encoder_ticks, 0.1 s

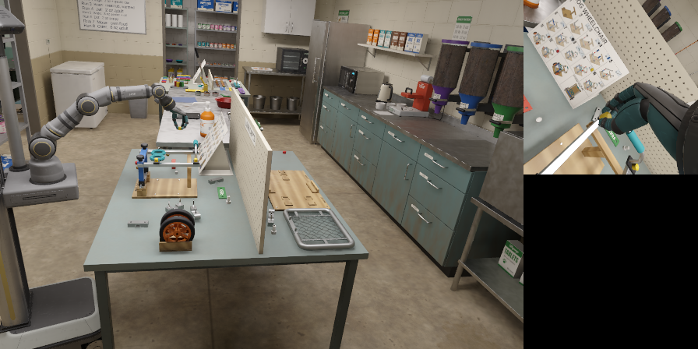R joints 2 40 2 45 0 57 -1, 667 5 291, 0 0 -100, 100 1 0, 8, tips 13 28 104, 18 48 105, 3 49 105. Torso joints 582. Base. Camera 182 -1812 831, 44 81 -38, 89 -44 8
2067,2506,2065,2564,2043,2698,2033,8,13,28,104,18,48,105,3,49,105,582,0,0,2048

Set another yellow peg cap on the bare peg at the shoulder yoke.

2067,2506,2065,2564,2043,2699,2033,0,14,38,101,17,40,103,4,45,103,582,25,48,1988
